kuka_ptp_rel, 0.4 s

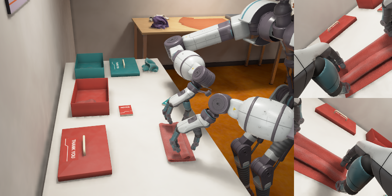R joints 89 33 -87 121 29 -98 98, 615 -10 58, -1 0 -100, 97 -25 -1, 47, tips 21 24 153, 30 92 155, 6 92 154. L joints 73 57 -63 118 41 -63 44, 670 196 58, 0 0 -100, -95 30 0, 46, tips 21 -25 153, 30 -91 155, 6 -91 155. Torso joints 464. Base. Camera 1150 1022 789, -30 -83 -47, -94 33 2

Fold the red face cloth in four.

R: PTP_REL {A1 -0.12, A2 0.00, A3 -1.34, A4 -0.27, A5 -2.62, A6 2.35, A7 -1.76}
R: GRIP(52.9)
R: SET_thumb({thumb_x 0.3, thumb_y -3.5, thumb_z 0.0})
R: SET_index({index_x 0.0, index_y 1.6, index_z 0.0})
R: SET_middle({middle_x 0.0, middle_y 1.6, middle_z 0.0})
L: PTP_REL {A1 -1.67, A2 0.21, A3 -0.07, A4 0.74, A5 -2.58, A6 2.67, A7 0.45}
L: GRIP(52.3)
L: SET_thumb({thumb_x 0.1, thumb_y 2.9, thumb_z 0.0})
L: SET_index({index_x 0.1, index_y -3.8, index_z 0.0})
L: SET_middle({middle_x -0.1, middle_y -3.8, middle_z 0.1})
